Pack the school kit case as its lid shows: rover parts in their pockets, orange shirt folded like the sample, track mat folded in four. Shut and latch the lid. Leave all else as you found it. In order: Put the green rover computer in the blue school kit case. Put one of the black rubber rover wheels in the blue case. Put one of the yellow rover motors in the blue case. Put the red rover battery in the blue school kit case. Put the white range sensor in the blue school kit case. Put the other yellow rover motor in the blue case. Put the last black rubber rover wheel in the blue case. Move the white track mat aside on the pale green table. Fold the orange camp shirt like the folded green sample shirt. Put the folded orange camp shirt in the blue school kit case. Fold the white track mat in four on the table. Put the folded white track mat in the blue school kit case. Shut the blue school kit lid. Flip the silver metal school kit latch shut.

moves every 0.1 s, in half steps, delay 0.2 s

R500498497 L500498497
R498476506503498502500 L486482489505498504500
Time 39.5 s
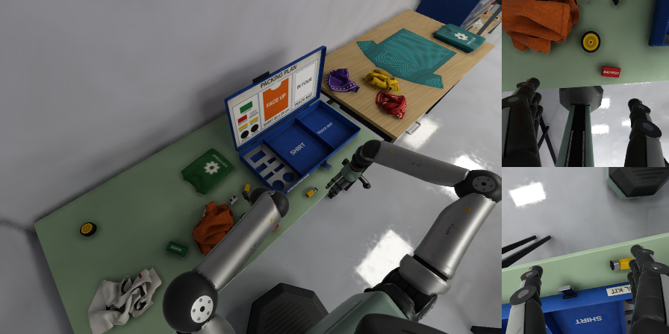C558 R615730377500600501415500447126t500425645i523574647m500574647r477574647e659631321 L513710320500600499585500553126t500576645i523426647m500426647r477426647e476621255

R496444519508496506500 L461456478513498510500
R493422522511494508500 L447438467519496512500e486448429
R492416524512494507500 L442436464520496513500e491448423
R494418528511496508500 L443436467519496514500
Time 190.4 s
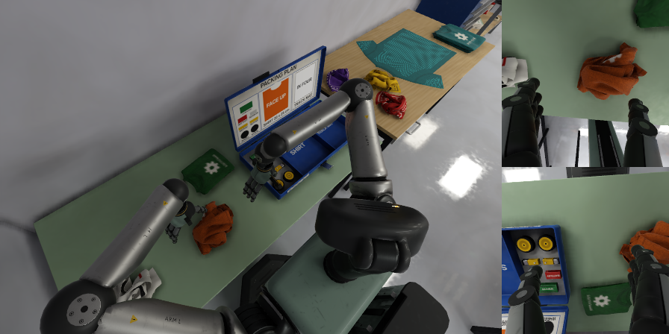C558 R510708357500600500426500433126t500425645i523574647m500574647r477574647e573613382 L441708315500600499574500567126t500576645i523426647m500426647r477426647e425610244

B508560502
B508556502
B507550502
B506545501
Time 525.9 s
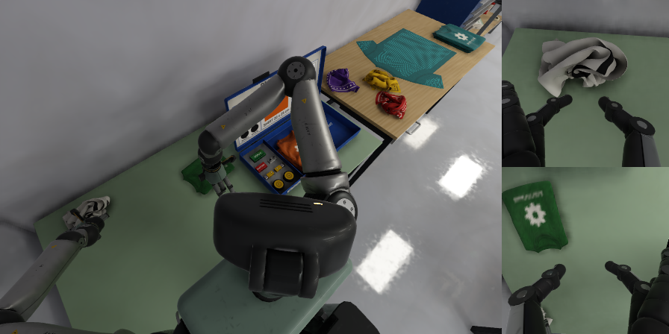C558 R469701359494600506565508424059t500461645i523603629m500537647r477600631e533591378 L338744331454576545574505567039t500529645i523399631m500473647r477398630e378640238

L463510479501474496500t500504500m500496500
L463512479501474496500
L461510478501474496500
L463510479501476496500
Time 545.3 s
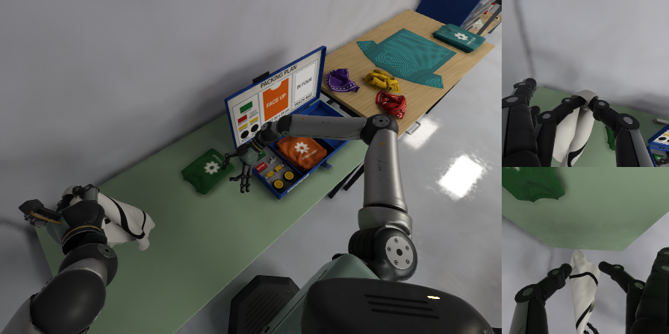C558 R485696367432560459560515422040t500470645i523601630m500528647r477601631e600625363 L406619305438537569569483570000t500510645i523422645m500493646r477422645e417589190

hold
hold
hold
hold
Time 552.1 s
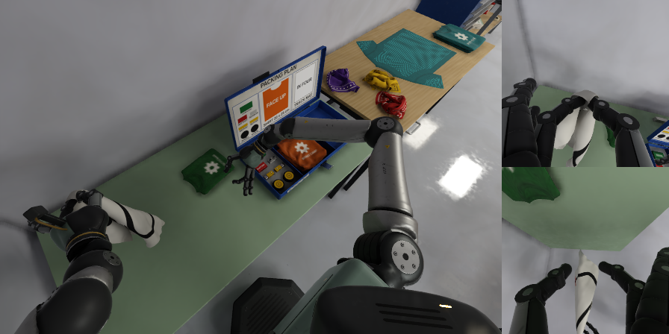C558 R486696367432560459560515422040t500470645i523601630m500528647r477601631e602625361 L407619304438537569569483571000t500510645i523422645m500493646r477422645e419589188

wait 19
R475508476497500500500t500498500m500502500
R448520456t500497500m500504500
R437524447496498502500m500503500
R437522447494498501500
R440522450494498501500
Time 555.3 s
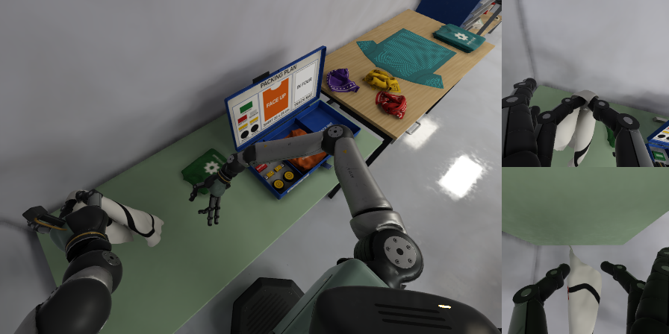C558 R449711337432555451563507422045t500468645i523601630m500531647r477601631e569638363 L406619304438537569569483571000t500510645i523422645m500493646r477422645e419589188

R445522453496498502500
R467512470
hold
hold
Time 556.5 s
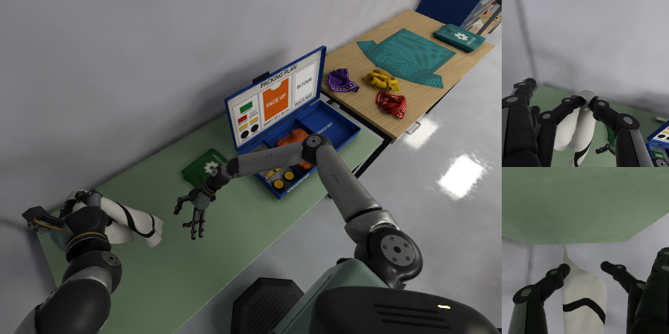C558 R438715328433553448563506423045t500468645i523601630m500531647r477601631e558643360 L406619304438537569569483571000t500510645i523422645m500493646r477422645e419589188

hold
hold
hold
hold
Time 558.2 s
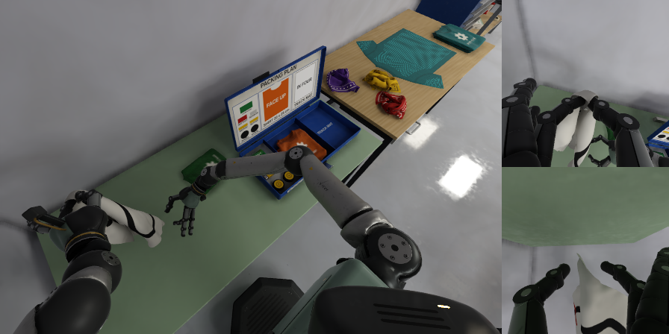C558 R423725334432551447563505423045t500468645i523601630m500531647r477601631e541653351 L406619304438537569569483571000t500510645i523422645m500493646r477422645e419589188

R493506502
hold
hold
hold
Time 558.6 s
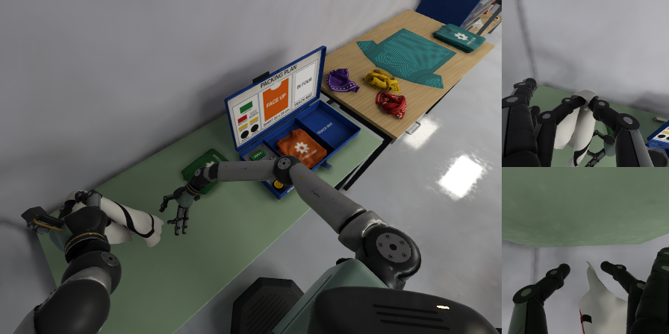C558 R418728336431550448563506422045t500468645i523601630m500531647r477601631e537656347 L406619304438537569569483571000t500510645i523422645m500493646r477422645e419589188

hold
hold
hold
hold
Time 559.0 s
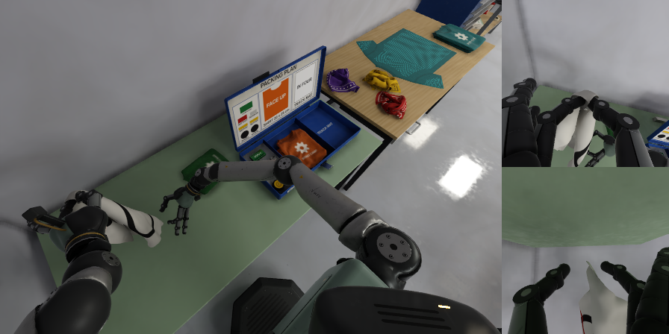C558 R418728336431550448563506422045t500468645i523601630m500531647r477601631e537656347 L406619304438537569569483571000t500510645i523422645m500493646r477422645e419589188

hold
hold
hold
hold
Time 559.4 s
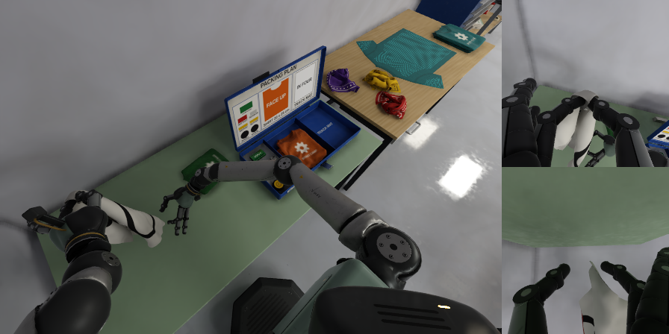C558 R418728336431550448563506422045t500468645i523601630m500531647r477601631e537656348 L406619304438537569569483571000t500510645i523422645m500493646r477422645e419589188

hold
hold
hold
hold
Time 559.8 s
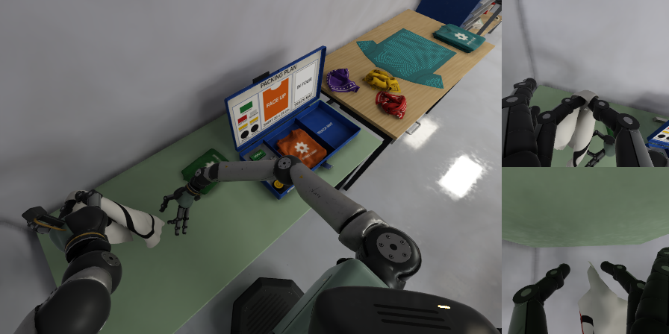C558 R418728336431550448563506422045t500468645i523601630m500531647r477601631e537656348 L406619304438537569569483571000t500510645i523422645m500493646r477422645e419589188

hold
hold
hold
hold
hold
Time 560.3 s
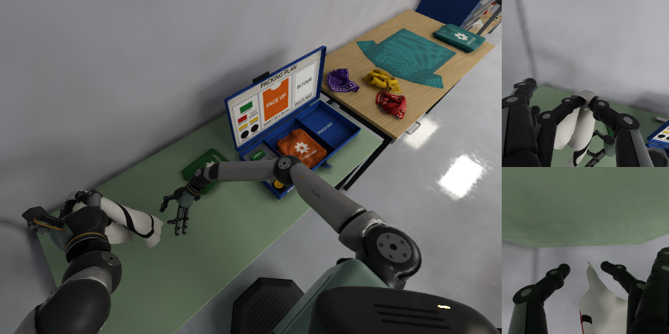C558 R418728336431550448563506422045t500468645i523601630m500531647r477601631e537656348 L406619304438537569569483571000t500510645i523422645m500493646r477422645e419589188

hold
hold
hold
hold
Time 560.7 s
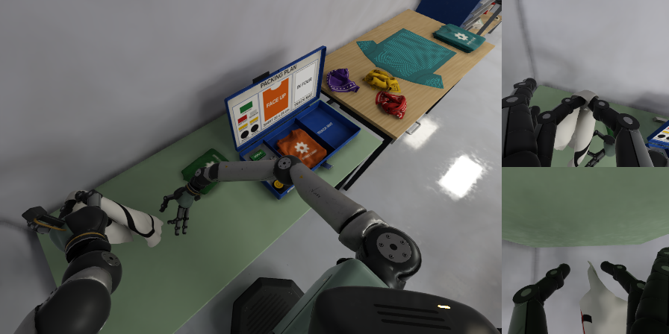C558 R418728336431550448563506422045t500468645i523601630m500531647r477601631e537656348 L406619304438537569569483571000t500510645i523422645m500493646r477422645e419589188

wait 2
R499498494496500505500t500502500i500501499m500497500r500502498
R494498488492498507500t500503500m500495499
R492500484491498508500t500509498i500499501m500486496r500499500
R489498484492500511500t500502500i500502498m500499500r500502498
R492500484493500510500r500504496
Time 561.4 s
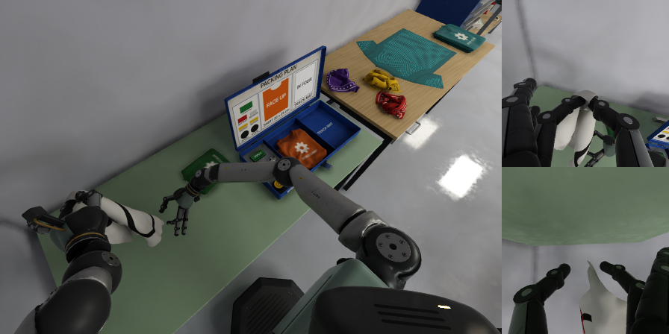C558 R417728334430546446563505423040t500470645i523601631m500527646r477600631e536659346 L406619304438537569569483571000t500510645i523422645m500493646r477422645e419589188

R492498487493500510500r500504496
R494498485494500508500r500504496
R492496484i500503497
R491494486498500503500r500504496
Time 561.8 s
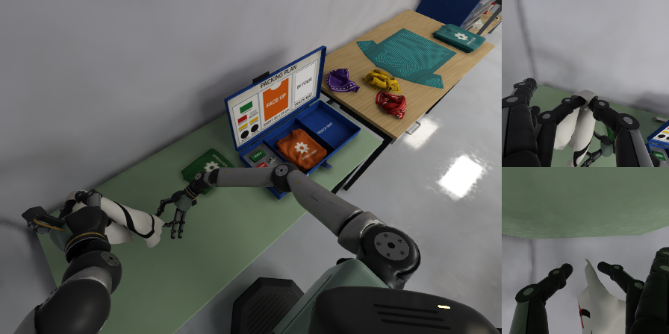C558 R415728331427538443563505422038t500471645i523601631m500527646r477599633e535664343 L406619304438537569569483571000t500510645i523422645m500493646r477422645e419589188

R491494486
R491494486499500502500
R492492487498500503500
Rr500504496
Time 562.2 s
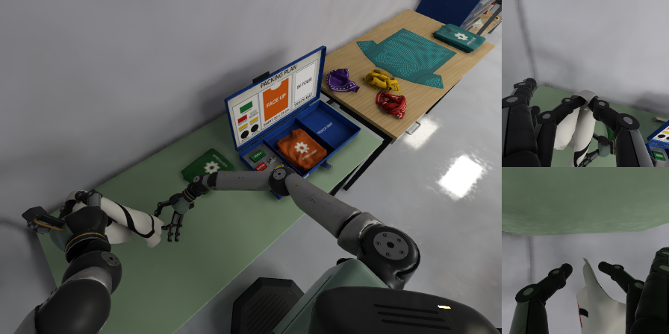C558 R412727328426535443563505422038t500471645i523601631m500527646r477598633e533665341 L406619304438537569569483571000t500510645i523422645m500493646r477422645e419589188

R502498497
hold
hold
Rr500504496
hold
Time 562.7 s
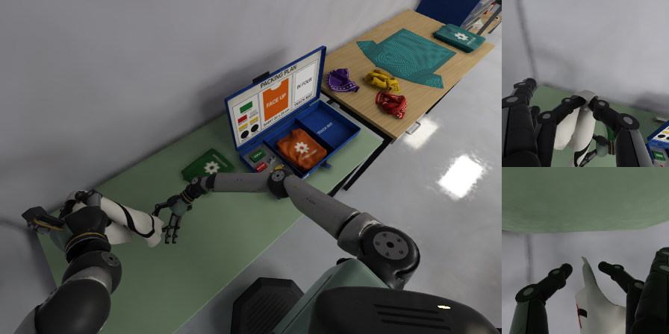C558 R411727326426534442563505422038t500471645i523601631m500527646r477598633e532666340 L406619304438537569569483570000t500510645i523422645m500493646r477422645e419589188

R504496501
hold
R506496499r500504496
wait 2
R503498500
Rr500504496
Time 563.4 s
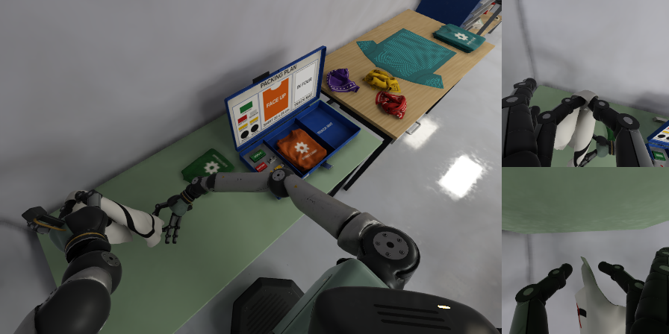C558 R411727326426534442563505422038t500471645i523601631m500527646r477597634e533665341 L406619304438537569569483571000t500510645i523422645m500493646r477422645e419589188

Rt500503500i500502498m500497500r500505495
Rt500505500m500495500
hold
Rt500504500m500495500
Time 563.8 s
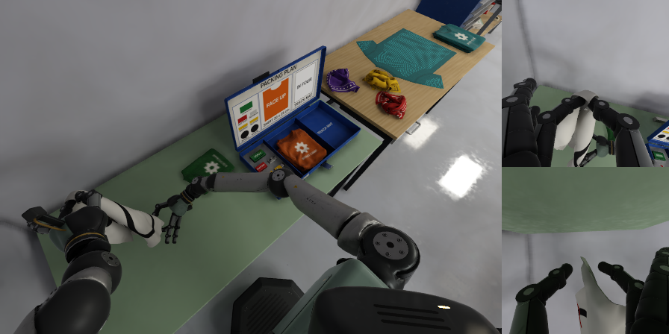C558 R411727326426534442563505422034t500473645i523600631m500525646r477598634e533666341 L406619304438537569569483571000t500510645i523422645m500493646r477422645e419589188

Rt500504500m500495500
Rt500504500m500495500
Rt500504500m500495500
Rt500504500m500495500
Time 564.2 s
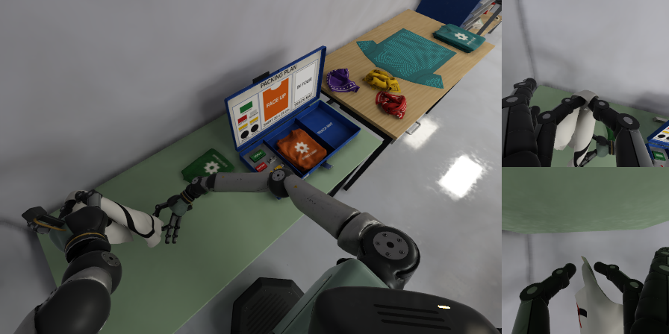C558 R411727326426534442563505422023t500478645i523600632m500519646r477598633e533666341 L406619304438537569569483571000t500510645i523422645m500493646r477422645e419589188

Rt500504500m500495500
Rt500504500m500495500
Rt500504500m500495500
Rt500504500m500495500
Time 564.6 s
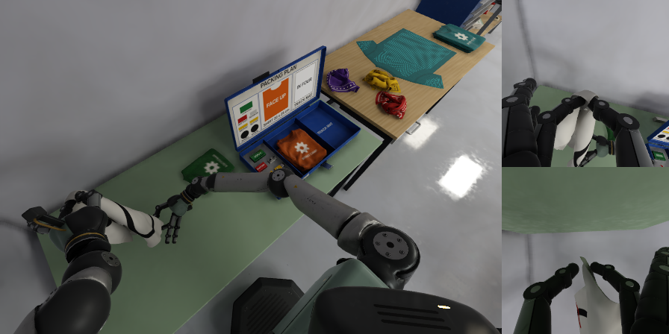C558 R411727326426534442563505422013t500482645i523600632m500513647r477598633e533666341 L406619304438537569569483571000t500510645i523422645m500493646r477422645e419589188

Rt500504500m500495500
Rt500504500m500495500
Rt500504500m500495500
Rt500504500m500495500
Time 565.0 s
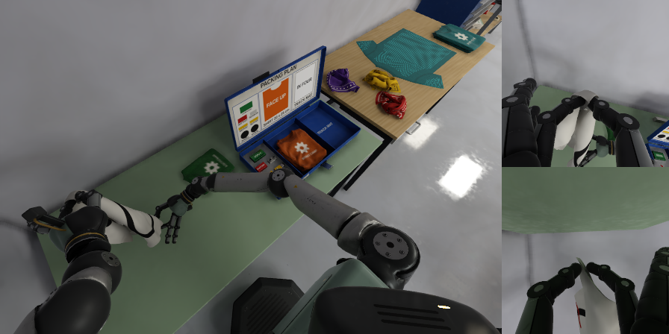C558 R411727326426534442563505422003t500487645i523600632m500508647r477598633e533666341 L406619304438537569569483571000t500510645i523422645m500493646r477422645e419589188

Rt500504500m500495500
Rt500505500m500494499
Rt500506500
Rt500503499m500496498
Rt500508496i500501499m500486494r500504497
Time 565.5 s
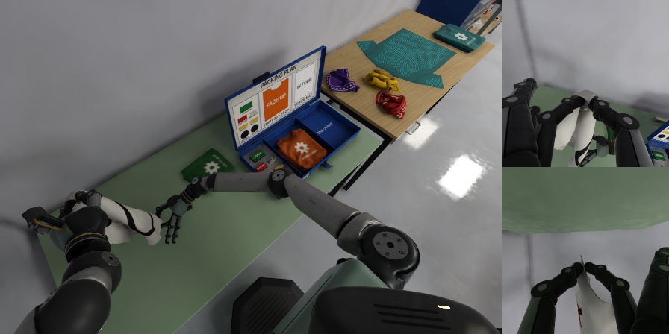C558 R411727326426534442563505422000t500489646i523600632m500505648r477598633e533666341 L406619304438537569569483571000t500510645i523422645m500493646r477422645e419589188

Rt500514493i500498501m500477488r500501499
Rt500518491i500495504m500472484r500497503
Ri500494504r500494505
Ri500496503r500494505
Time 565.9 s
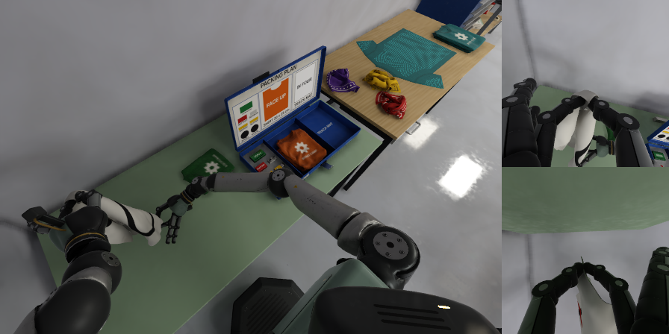C558 R411727326426534442563505422000t500490645i523595636m500502647r477598633e533666341 L406619304438537569569483571000t500510645i523422645m500493646r477422645e419589188

Ri500498502r500493505
hold
hold
Ri500499500r500497502
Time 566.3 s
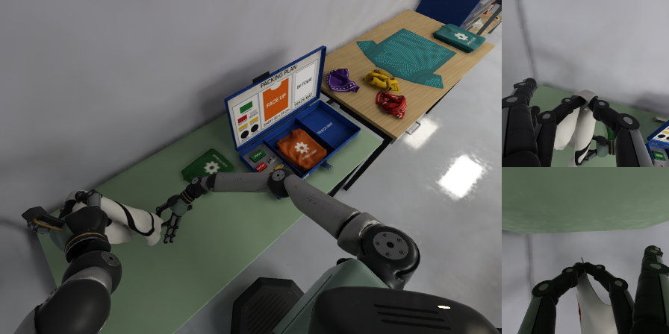C558 R411727327426534442563505422000t500491645i523589640m500503647r477590639e533666341 L406619304438537569569483571000t500510645i523422645m500493646r477422645e419589188

Ri500498501r500496502
Ri500496502
Ri500495503r500497501
Ri500495503r500496502
Ri500496502r500495502
Rr500495502
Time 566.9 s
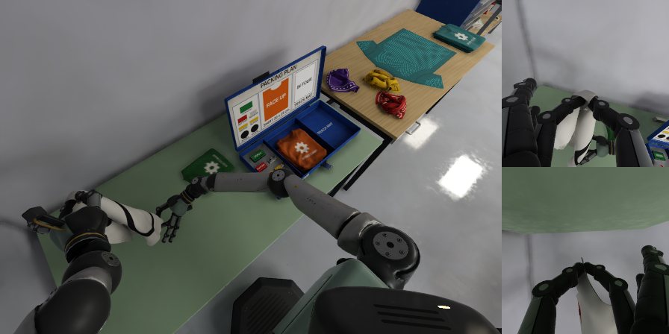C558 R411727326426534442563505422000t500491645i523584643m500503647r477584642e533666341 L406619304438537569569483571000t500510645i523422645m500493646r477422645e419589188

Ri500498501r500496502
Ri500498501r500497501
R503494500i500498501 L506494499
R503482500e494482495 L506482499e498486503
R504466501e494466495 L503466500e498470503
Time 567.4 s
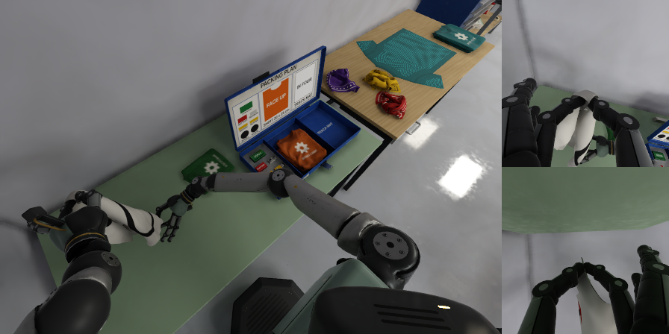C558 R411727326426534442563505422000t500491645i523581644m500503647r477578645e533665341 L406619304438537569569483571000t500510645i523422645m500493646r477422645e419589188

R506452499i500499500e497458498 L504454498e498460503
R505446496e499454502 L506446499e500456503
R504450498i500499500e497458498 L506450499e500460503
R503454500i500499500e495462496 L504454501e499460504
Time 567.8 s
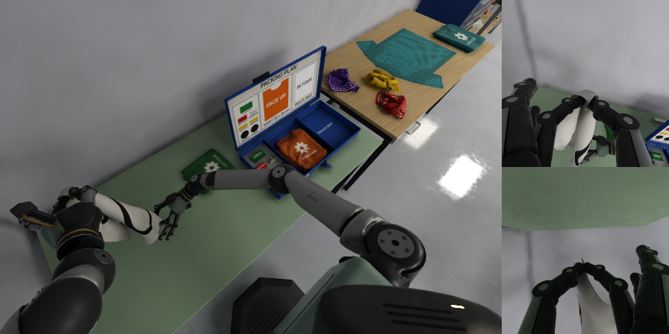C558 R411719327426534442563505422000t500491645i523579645m500503647r477577645e533656342 L406611304438537569569483570000t500510645i523422645m500493646r477422645e419581188

R503460500e495466494 L503460500e498464503
R503460500e495464494 L503460500e498464503
R504460498e495464494 L506460499e498462503
R504460498e495464494 L506460499e499462504
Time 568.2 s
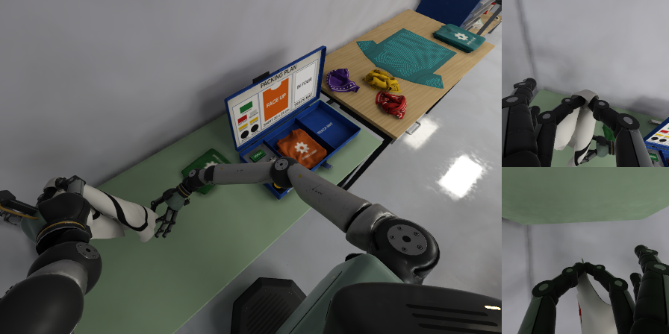C558 R411709327426534442563505422000t500491645i523578645m500503647r477577645e533647342 L406602304438537569569483571000t500510645i523422645m500493646r477422645e419572188

R504464498e492468491 L506466499e496464505
R504480498e490480487 L506480499e496476505
Re491494488 Le496490505
hold
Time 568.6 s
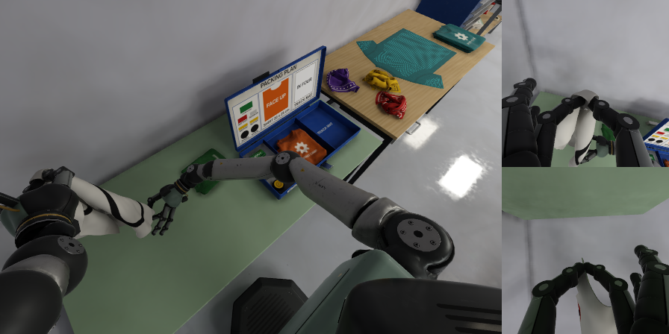C558 R411702327426534442563505422000t500491645i523578645m500503647r477577645e533640341 L407594304438537569569483570000t500510645i523422645m500493646r477422645e419564188

R503496502 L503498500
hold
hold
hold
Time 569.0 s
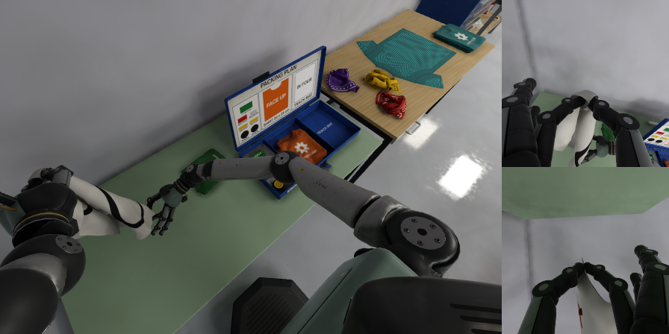C558 R411702327426534442563505422000t500491645i523578645m500503647r477577645e532640341 L406594304438537569569483571000t500510645i523422645m500493646r477422645e419564188

hold
hold
hold
hold
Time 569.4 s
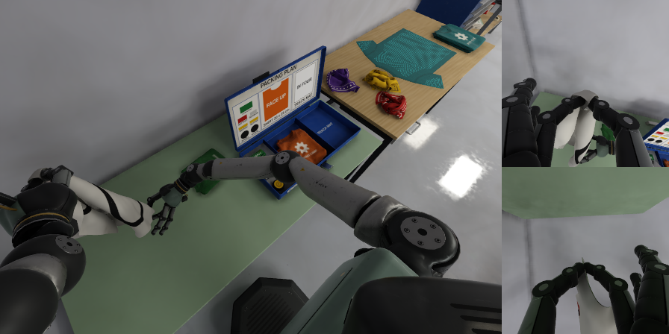C558 R411702327426534442563505422000t500491645i523578645m500503647r477577645e532640341 L406594304438537569569483570000t500510645i523422645m500493646r477422645e419564188

hold
hold
hold
hold
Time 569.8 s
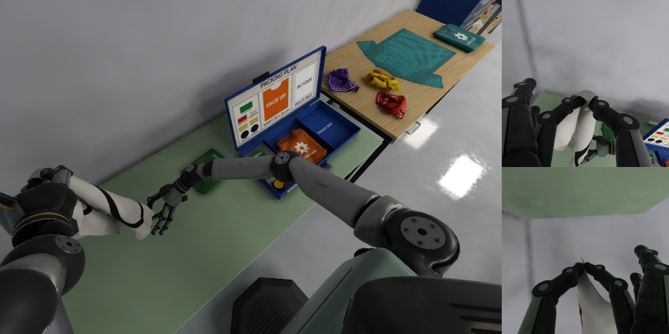C558 R411702327426534442563505422000t500491645i523578645m500503647r477577645e532640341 L406594304438537569569483571000t500510645i523422645m500493646r477422645e419564188

hold
hold
hold
hold
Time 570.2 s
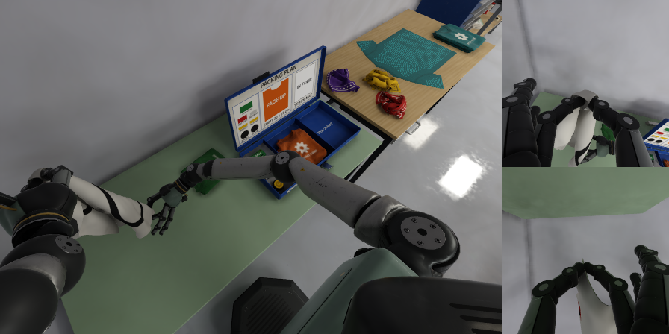C558 R411702327426534442563505422000t500491645i523578645m500503647r477577645e532640341 L406594304438537569569483571000t500510645i523422645m500493646r477422645e419564188

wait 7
R527486511504500498500 L501514496500498490500
R549476522508502496500 L497530490501496478500
R558472529509502494500 L498536489501494473500
R558472526508502496500 L500536490499494474500
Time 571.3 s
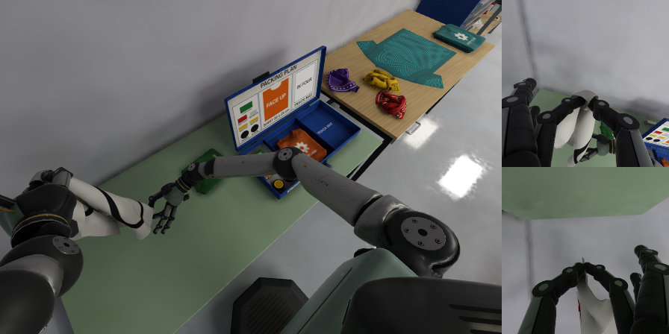C558 R416700329426537444562506422000t500491645i523578645m500503647r477577645e538636347 L405598303440542568566478572000t500510645i523422645m500493646r477422645e418566187

R558472526508502496500 L497536488499494474500
R556472525508502496500 L495536486501494473500
R555472527509502494500 L495536486502494474500
R556474525508500493500 L494536488501496476500
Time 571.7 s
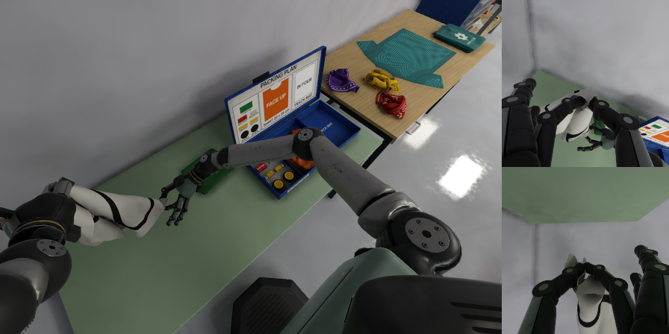C558 R428694335426542448561509421000t500491645i523578645m500503647r477577645e551627356 L404606301447554566557465575000t500510645i523422645m500493646r477422645e416570185

R555472524506500495500 L496536489499496474500
R553472525508502496500 L497538490501494473500
R552462524508502496500 L502540491501492473500e495514494
R547454518508502496500 L505544494501492473500e496512499
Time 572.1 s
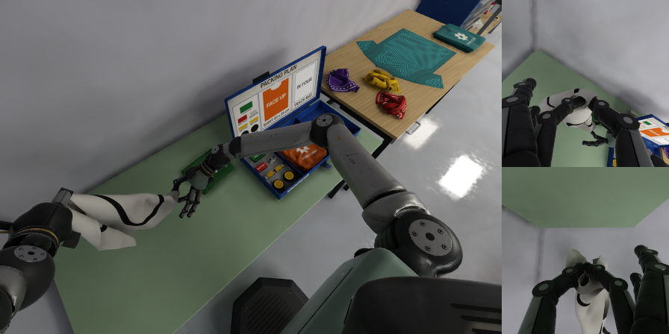C558 R438689340427548452560511421000t500491645i523578645m500503647r477577645e559621360 L403614299455562564547456576000t500510645i523422645m500493646r477422645e415574182

R544450515509502494500 L506544495501492473500
R544450515509502494500 L506546495501492473500
R544446515510502497500 L505546496501492473500
R544450515510502497500 L505544496501492473500
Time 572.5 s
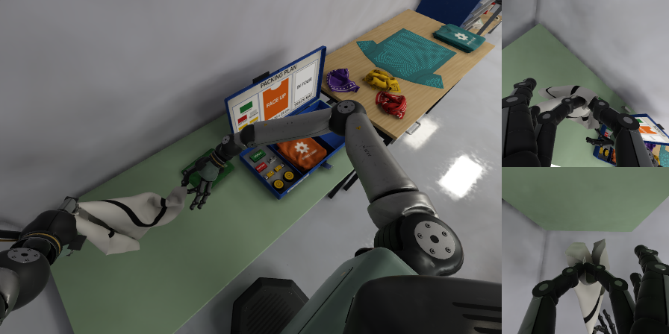C558 R449678345428554457558515420000t500491645i523578645m500503648r477577645e573609364 L404626297466571561530446579000t500510645i523422645m500493646r477422645e413579181

R544448515508502496500 L505544496500490470500
R544450515508502496500 L506546495499490472500
R544450515509502494500 L506546495501492473500
R545450514509502494500 L505546496501492473500
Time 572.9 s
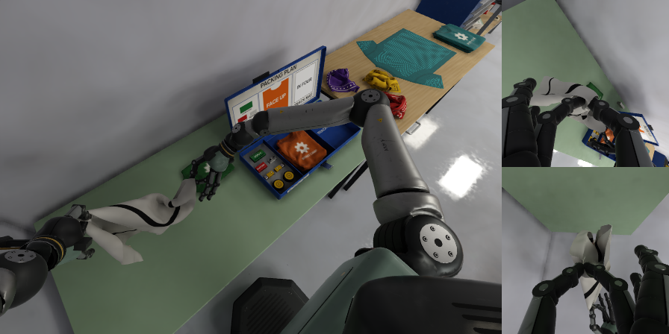C558 R459667349428559463557519420000t500491645i523578645m500503648r477577645e584601364 L405637297478578559512442581000t500510645i523422645m500493646r477422645e412584180

R543448513510502497500 L505546496501492473500
R540448513510502497500e534466491 L508546496501490473500
R528448506508502496500e522464491 L516546502499490472500e496512509
R517446498508504496500 L521548509496490472500e494504521
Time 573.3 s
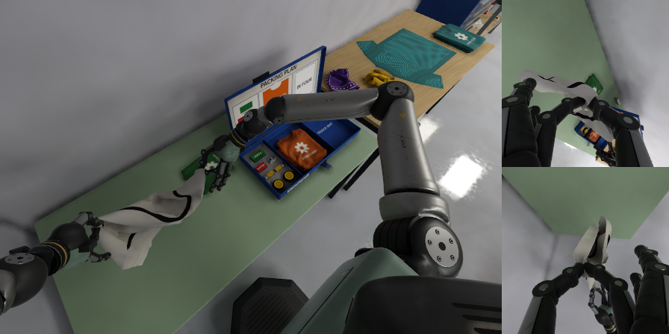C558 R468656352429563469556523420000t500491645i523578645m500503648r477577645e594594362 L406647296491581558493441581000t500510645i523422645m500493646r477422645e411590179

R512446491509504494500 L523550513495490474500
R510446490511502496500 L525552514496490472500
R509446492510502497500 L526550512496492472500
R510446490510502497500 L527550511495490471500t500492496m500511495
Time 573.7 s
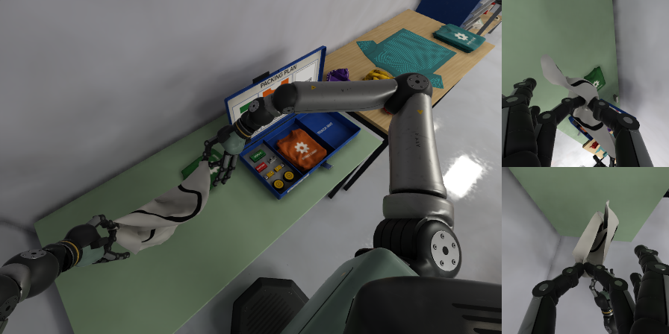C558 R471645351431568475554527421000t500491645i523578645m500503648r477577645e597587360 L411659299504583555475448581000t500510645i523422645m500493646r477422645e409592184

R510446490509504494500 L527550511495490471500t500493497m500509496
R510444490509504494500 L526550512495490474500
R510446490510502497500 L524550511495490474500
R510448490510502497500e500464487 L526550512496490472500
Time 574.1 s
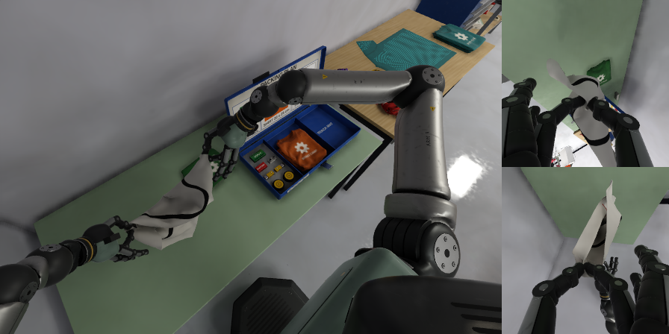C558 R473633350432571482553531421000t500491645i523578645m500503648r477577645e598580358 L417671302519583552458459581000t500510645i523422645m500493646r477422645e408597189

R510444490508504496500 L526552512495490471500
R510446490508504496500 L526548512495490474500t500492497m500511495
R504448485510502497500 L532544517498492476500t500493497m500510496
R497452480511502496500 L537534523500494480500
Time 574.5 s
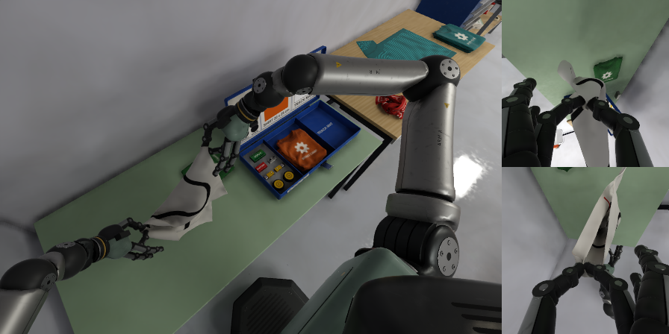C558 R474621348433574488552535422000t500491645i523578645m500503648r477577645e599573355 L423682305532580550445473579000t500510645i523422645m500493646r477422645e407603194

R494452481509502494500 L541532526500494480500
R494454481508502496500 L539532525500494480500
R494456481508504496500 L539534525500496480500
R494454481508504496500e477458477 L539532525500496480500e502528534
